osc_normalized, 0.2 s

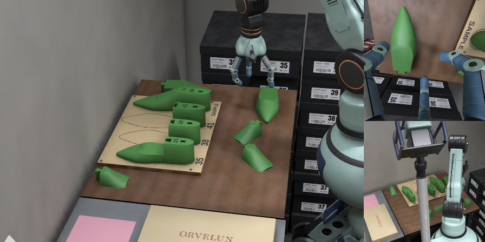R 290 -243 906, 0 2 -100, 94 -33 -1, 81, tips 0 -73 147, 32 19 147, -31 18 146. Base. Camera 113 1403 1858, 20 -81 -56, -98 -21 -4

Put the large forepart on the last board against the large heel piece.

[-0.141, -0.178, -0.141, -0.015, -0.005, 0.194, -0.14, 0.000, 0.000, 0.000, 0.000, 0.000, 0.000, 0.000, 0.000, 0.000, 0.000, 0.000, 0.000]
